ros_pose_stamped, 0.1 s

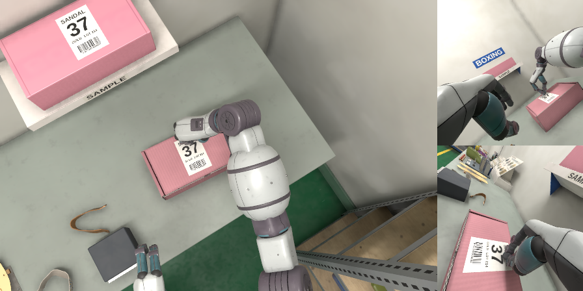R 695 -454 105, 12 1 -99, 53 85 7, 0, tips 20 56 150, 34 62 154, 5 61 153. L 427 -214 231, 59 -17 -79, -76 22 -61, 40, tips 22 -28 154, 29 -88 155, 6 -88 154. Base. Camera 392 -375 1245, 21 -12 -97, -49 -87 0
right_pose: {position: {x: 0.6945, y: -0.4543, z: 0.1051}, orientation: {x: 0.275, y: 0.960, z: 0.021, w: 0.054}}
right_gripper: {position: 0.0000}
right_thumb: {thumb_x: 0.0203, thumb_y: 0.0559, thumb_z: 0.1501}
right_index: {index_x: 0.0339, index_y: 0.0616, index_z: 0.1536}
right_middle: {middle_x: 0.0048, middle_y: 0.0609, middle_z: 0.1526}
left_pose: {position: {x: 0.4266, y: -0.2136, z: 0.2305}, orientation: {x: -0.566, y: 0.757, z: -0.260, w: 0.195}}
left_gripper: {position: 0.0396}
left_thumb: {thumb_x: 0.0215, thumb_y: -0.0280, thumb_z: 0.1536}
left_index: {index_x: 0.0294, index_y: -0.0878, index_z: 0.1548}
left_middle: {middle_x: 0.0056, middle_y: -0.0882, middle_z: 0.1544}
base: {forward: 0.0000, left: 0.0000, turn_left: 0.000}

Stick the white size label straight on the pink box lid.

right_pose: {position: {x: 0.6714, y: -0.4582, z: 0.1001}, orientation: {x: 0.275, y: 0.960, z: 0.017, w: 0.054}}
right_gripper: {position: 0.0003}
right_thumb: {thumb_x: 0.0203, thumb_y: 0.0518, thumb_z: 0.1505}
right_index: {index_x: 0.0310, index_y: 0.0635, index_z: 0.1540}
right_middle: {middle_x: 0.0049, middle_y: 0.0640, middle_z: 0.1541}
left_pose: {position: {x: 0.4267, y: -0.2138, z: 0.2307}, orientation: {x: -0.566, y: 0.757, z: -0.260, w: 0.195}}
left_gripper: {position: 0.0392}
left_thumb: {thumb_x: 0.0217, thumb_y: -0.0281, thumb_z: 0.1536}
left_index: {index_x: 0.0299, index_y: -0.0885, index_z: 0.1551}
left_middle: {middle_x: 0.0056, middle_y: -0.0885, middle_z: 0.1545}
